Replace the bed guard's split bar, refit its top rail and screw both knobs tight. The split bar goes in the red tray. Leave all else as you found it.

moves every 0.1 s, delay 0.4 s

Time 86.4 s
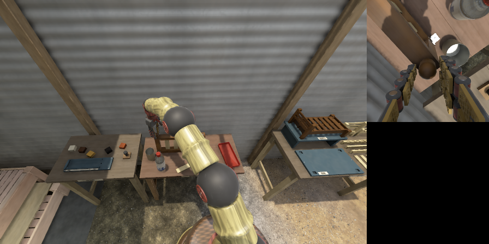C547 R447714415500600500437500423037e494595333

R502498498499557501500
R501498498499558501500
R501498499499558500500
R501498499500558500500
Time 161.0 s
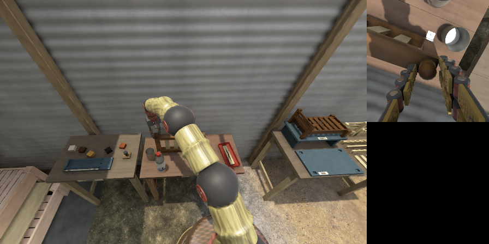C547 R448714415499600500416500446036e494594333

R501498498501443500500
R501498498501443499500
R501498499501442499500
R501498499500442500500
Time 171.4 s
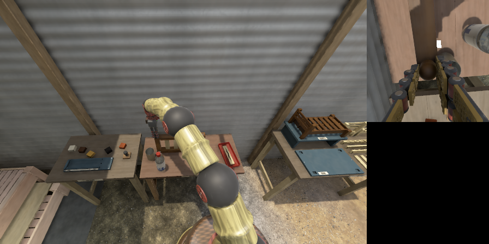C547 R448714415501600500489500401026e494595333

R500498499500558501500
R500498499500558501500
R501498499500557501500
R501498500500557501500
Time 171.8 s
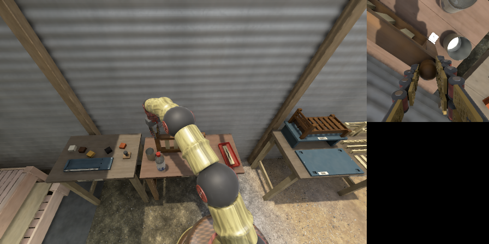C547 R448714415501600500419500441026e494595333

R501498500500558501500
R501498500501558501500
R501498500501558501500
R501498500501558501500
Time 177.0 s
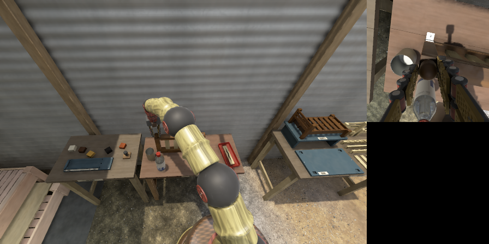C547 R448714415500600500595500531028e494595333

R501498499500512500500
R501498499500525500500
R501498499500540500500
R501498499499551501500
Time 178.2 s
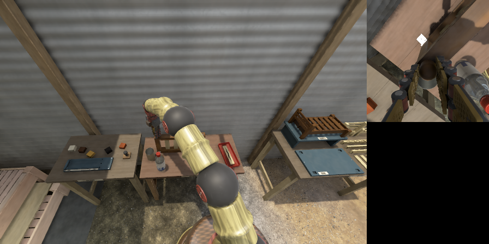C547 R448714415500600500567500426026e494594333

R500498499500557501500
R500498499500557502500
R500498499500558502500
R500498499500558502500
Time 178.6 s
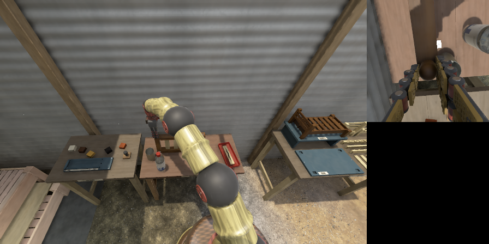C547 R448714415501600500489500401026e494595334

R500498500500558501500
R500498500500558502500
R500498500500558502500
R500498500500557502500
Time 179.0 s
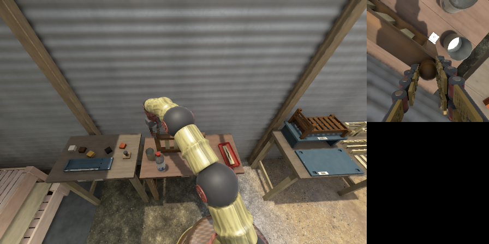C547 R448714415501600500419501441026e494595334

R501498500500557502500
R501498500501558502500
R501498500501558502500
R501498500501558501500
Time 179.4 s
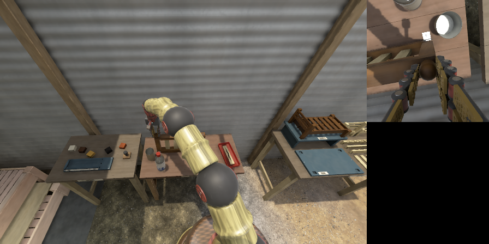C547 R448714415501600500402501520026e494595334

R501498500501558501500
R501498500501558501500
R501498500501557501500
R501498500501556501500
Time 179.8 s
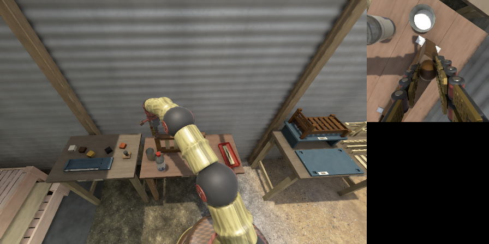C547 R448714415501600499449501586026e494595334

R501498499501547500500
R501498499501535500510
R501498499501519500500
hold
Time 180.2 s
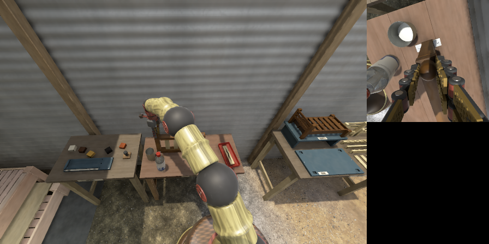C547 R448714415500600499530501596026e494595334

Re496503507
R501498499500497500500
R502499498500491500500
R502499498500482500500
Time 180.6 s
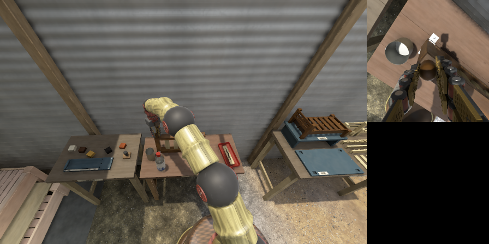C547 R448714415500600500573500568026e494595334

R502498498501466500500
R501498499501451500500
R501498499500444500500
R501498499500442499500
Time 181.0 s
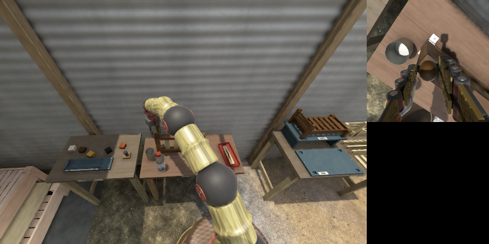C547 R448714415500600500570500571036e494594334

R502498499501442500500
R501498499501442500500
R501498499500443500500
R501498499500443499500
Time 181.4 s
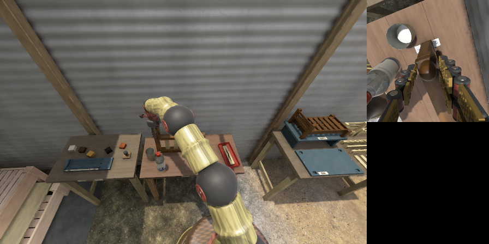C547 R448714415500600500525500597036e494594334

R502498499500442500500
R501498499501442500500
R501498499501443500500
R501498499501443499500
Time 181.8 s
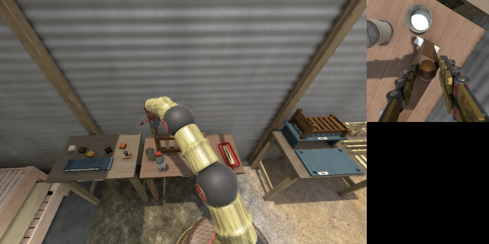C547 R448714415500600500437500577036e494594334

R501497499500442499500
R501498499500442500500
R501498499500442500500
R502498499501442500500
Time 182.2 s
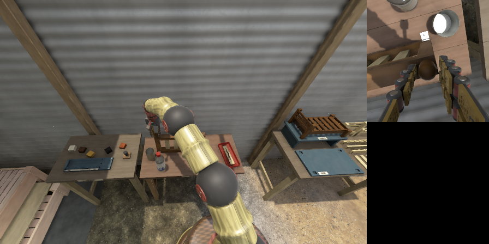C547 R448714415500600500400500505036e494594334

R501498499501443500500
R501498499500443500500
R501498499500442499500
R502498499501442500500
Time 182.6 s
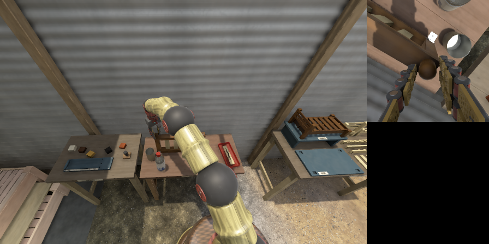C547 R448714415500600500422500437036e494594334

R501498499501442500500
R502497499501443500500
R501497499501443500500
R501498499500442500500
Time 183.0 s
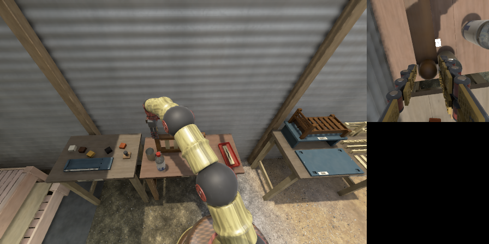C547 R448714415500600500505500400036e494595334

R501498499500442499500
R501498499501444499500
R501498498501451500500
R501498498500461500480
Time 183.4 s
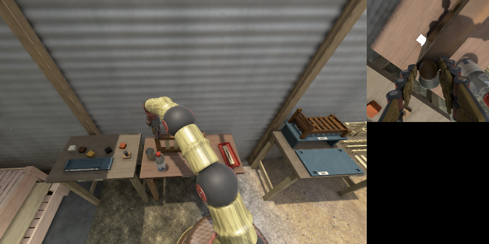C547 R448714415500600500577500436036e494594334

R502498499500477500500
R501498499500491500500
R501498499500498500500
Re498504505
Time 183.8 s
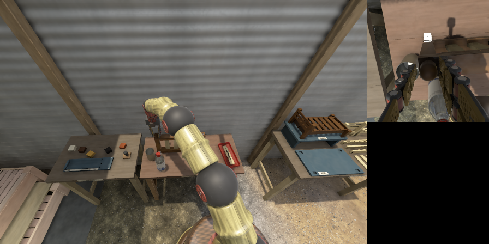C547 R448714415500600500600500510036e494594333

hold
hold
hold
hold
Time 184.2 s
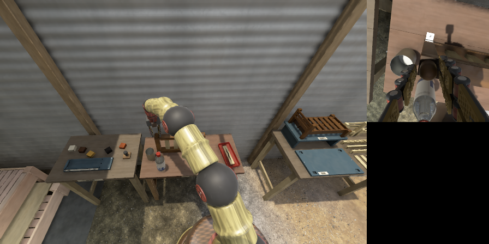C547 R448714415500600500595500531035e494594334

R501498499500512501500
R501498499500525501500
R501498499500540501500
R501498498500551501500
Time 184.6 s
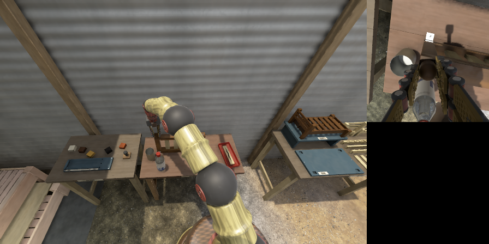C547 R448714415500600500595500531027e494594334

R501498498500556501500
R501498498500557501500
R501498498500558501500
R501498499500558501500
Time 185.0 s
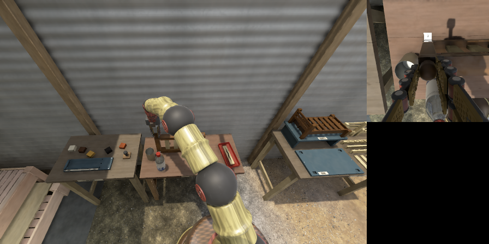C547 R448714415500600500600500498026e494594334

R500498499500558502500
R500498499500558502500
R500498499500558501500
R500498499500557501500
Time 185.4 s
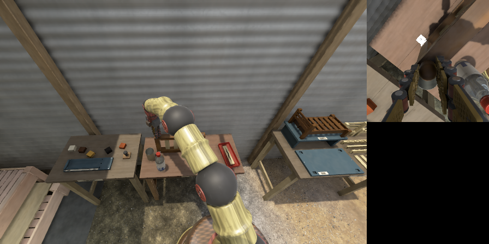C547 R448714415501600500567499425026e494594334

R500498499500557501500
R500498499500558501500
R500498500500558501500
R500498500501558501500
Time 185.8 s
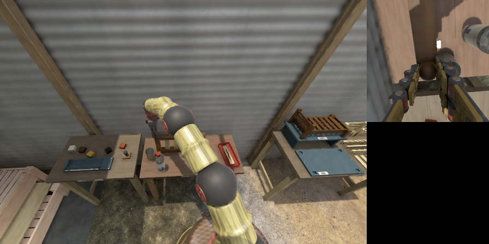C547 R448714415501600500489500401026e493594334

R500498500501558501500
R500498500501558501500
R500498500501557501500
R500498500501557501500
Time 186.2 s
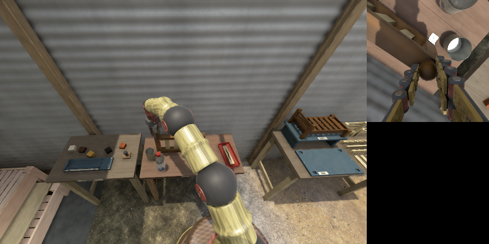C547 R448714415501600499419500441026e493594334

R501498500501558501500
R501498500501558501500
R501498500501558501500
R501498500501558501500
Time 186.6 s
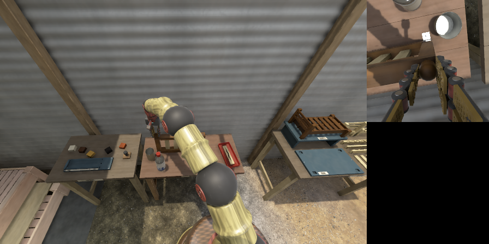C547 R448714415501600499402501520026e493595334

R501498500501558501500
R501498500501557501500
R502498500501557501500
R502498499501556501500
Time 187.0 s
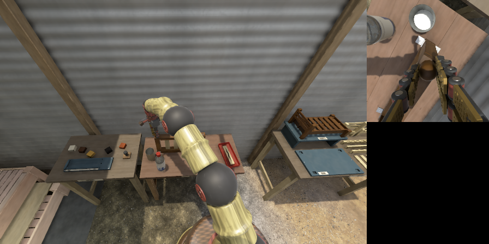C547 R448714415501600499449501586026e494595334

R502498499501547500500
R501498499500535500511
R501498499500519500500
hold
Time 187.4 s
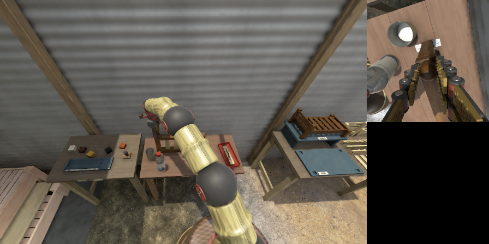C547 R448714415500600499529501596026e494595334

hold
R502498499500498500500
R501498499500491500500
R501498499500482500500
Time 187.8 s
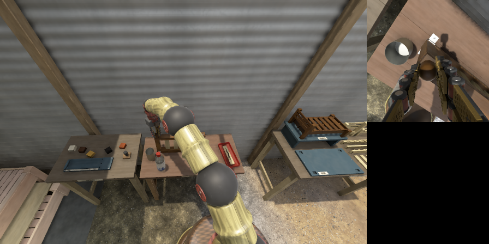C547 R448714415500600500572500569026e494594334

R501498498501466500500
R502498498501451500500
R501498499500444500500
R501498500500443500500
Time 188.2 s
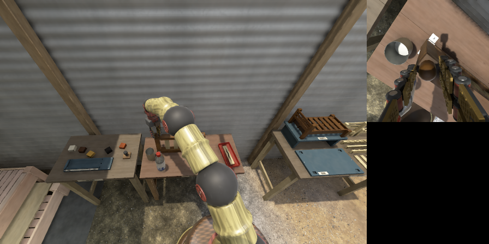C547 R448715415500600500570500571037e494594334

R501498499501442500500
R502498498501442500500
R501497499500442499500
R501498499500442499500
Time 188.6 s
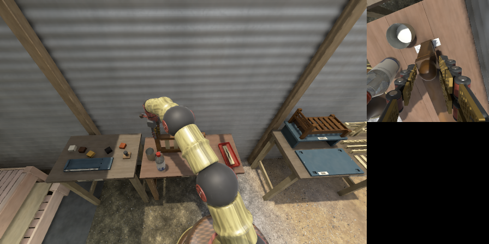C547 R448715415500600500515500599037e494594334

R501498499500442500500
R502498499500443500500
R502497499501443500500
R501498499501442500500
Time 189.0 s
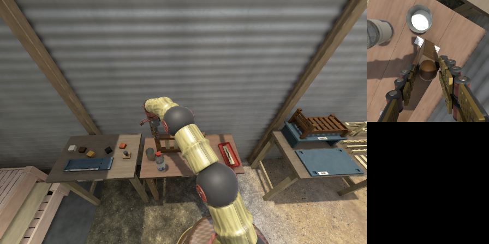C547 R448714415500600500437500577037e494594334

R501498499500442500500
R501498499500443500500
R501498499501443500500
R501498499501442500500
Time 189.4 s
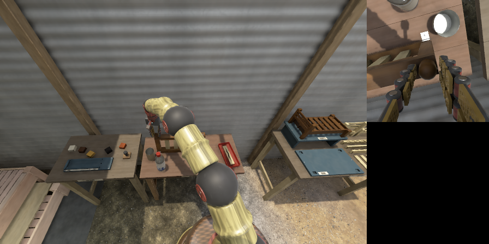C547 R448714415500600500400500505037e494594334

R501498499501442499500
R502498499501442499500
R501498498500443500500
R501498499500443500500
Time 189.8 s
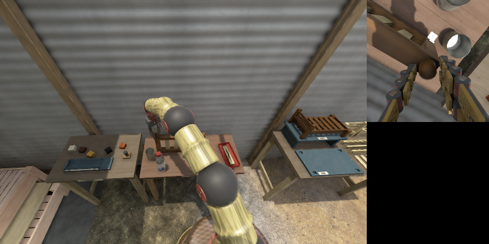C547 R448715415500600500429500430037e494594334

R501498499501442500500
R502498499501442500500
R501498498500442500500
R501498499500443499500
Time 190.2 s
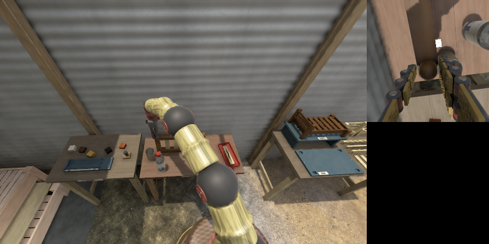C547 R448714415500600500505500400037e494594334

R501498499501443499500
R501498499501444500500
R502498498500450500500
R502498499500460500480
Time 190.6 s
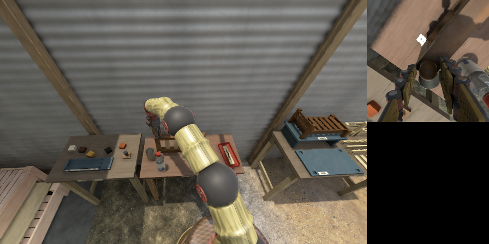C547 R448714415500600500577500437037e494594334

R501498499500477500500
R501498499500491500500
hold
Re497502505
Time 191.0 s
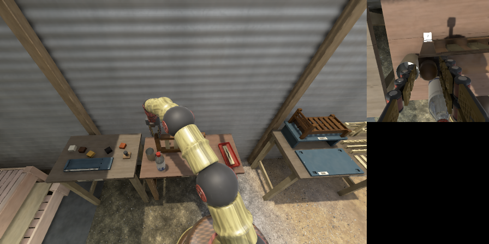C547 R448715415500600500599500510037e494595334

hold
hold
hold
hold
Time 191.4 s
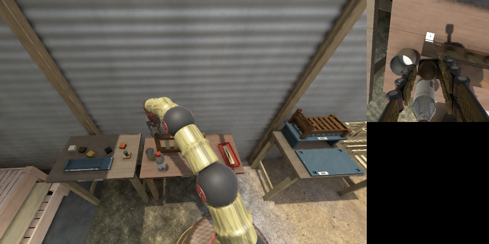C547 R448715415500600500595500531035e494595334

R501498499500511501500
R501498499500523501500
R501498499500536501500
R501498499500546501500
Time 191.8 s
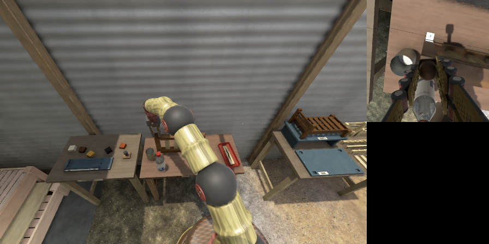C547 R448715415500600500595500531027e494594334

R501498499500552501500
R501498499500553501500
R501498499500554500500
R501498498499554500500
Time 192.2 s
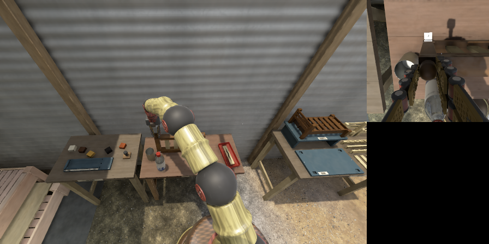C547 R448715415500600500600500501026e494594334

R500498499500554500500
R501498499500555501500
R501498499500555501500
R500498499499555501500
